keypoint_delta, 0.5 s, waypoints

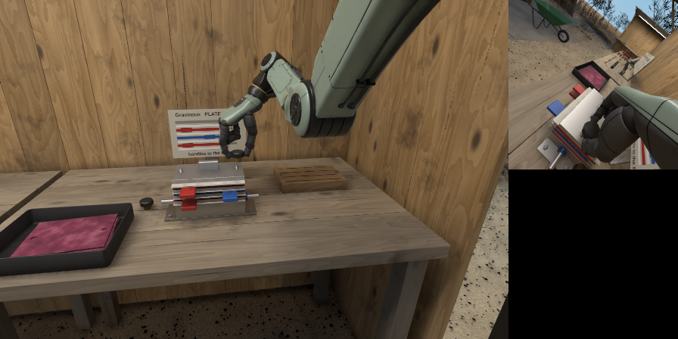R -50 259 784, 1 100 0, -96 1 -29, 21, tips 20 29 148, 20 84 150, 8 54 76, -14 52 68. Base. Camera 1261, 0 37 93, 100 0 0

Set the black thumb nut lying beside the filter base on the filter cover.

R498502498483500495513499503t502523494i503478494m500499500r500500500 B500500500
